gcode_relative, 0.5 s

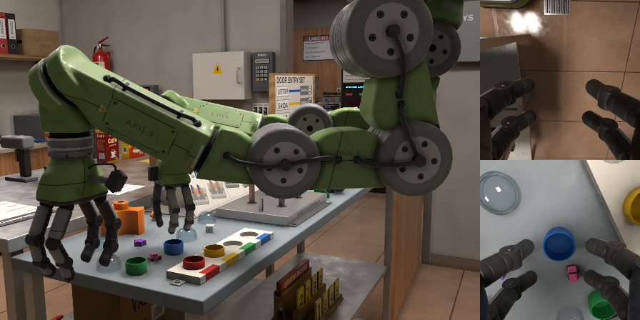R 581 5 931, 0 0 -100, -87 50 0, 49, tips 19 -32 146, 18 33 146, -18 33 146, -18 -33 147. L 442 415 996, 0 0 -100, 1 100 0, 49, tips 18 32 146, 18 -32 146, -18 -32 146, -18 32 146. Base. Camera -87 897 1241, 48 -87 -15, -88 -48 -2

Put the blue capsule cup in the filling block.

T1 G91 G1 X1.2 Y-0.8 Z-29.3 A0.0 B0.0 C0.0 S48.2
T1 M100 (thumb) 0.0 1.7 0.6
T1 M100 (index) 0.0 -1.5 0.5
T1 M100 (middle) 0.0 -1.4 0.6
T1 M100 (ring) 0.0 1.4 0.0
